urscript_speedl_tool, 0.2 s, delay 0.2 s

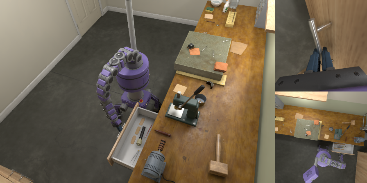R -284 1660 805, 35 79 -50, 76 -55 -34, 12. Base. Camera 2198, -6 79 61, 100 7 0

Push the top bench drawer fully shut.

speedl(in_tool([0.012, 0.055, 0.035, 0.00, 0.00, 0.00]), a=5)
rq_move(254)
set_base([0.000, 0.000, 0.00])
